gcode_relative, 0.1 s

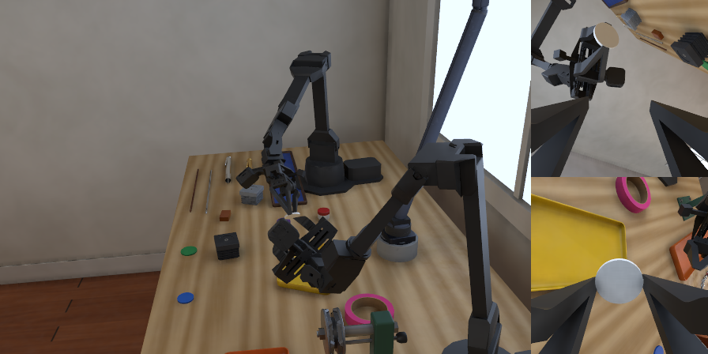R 266 -30 137, -5 71 -70, 39 66 64, 37. L 296 95 163, 19 -98 2, 76 13 -63, 50. Camera 456 1008 689, -12 -91 -40, -99 16 -6

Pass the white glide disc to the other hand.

T1 G91 G1 X3.8 Y-4.2 Z6.7 A3.6 B0.7 C-0.7 S35.0
T2 G91 G1 X-3.2 Y-14.7 Z-0.3 A-3.5 B-1.9 C-1.1 S50.1
